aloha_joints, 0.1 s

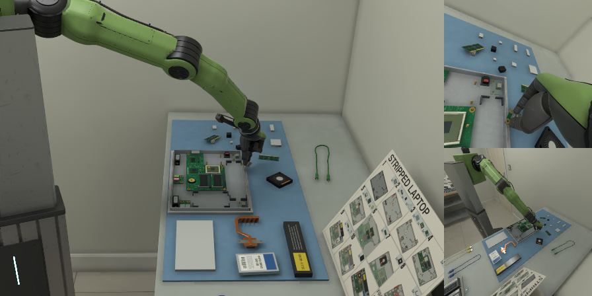R joints -54 63 44 21 106, 62 -725 53, -2 9 -100, 66 -75 -8, 2, tips 15 34 125, 16 58 126, 6 45 64, -10 42 57. Torso joints 827. Base. Camera -1332 -18 978, 79 -35 -49, -39 -92 4
[-0.936, 1.103, 0.766, 0.362, 1.843, 0.03, 0.015, 0.034, 0.125, 0.016, 0.058, 0.126, 0.006, 0.045, 0.064, -0.010, 0.042, 0.057, 0.827, 0.000, 0.000, 0.000]

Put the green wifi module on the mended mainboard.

[-0.935, 1.103, 0.763, 0.365, 1.843, 0.00, 0.016, 0.043, 0.122, 0.017, 0.050, 0.123, 0.006, 0.045, 0.064, -0.010, 0.041, 0.058, 0.827, -0.030, -0.001, 0.063]
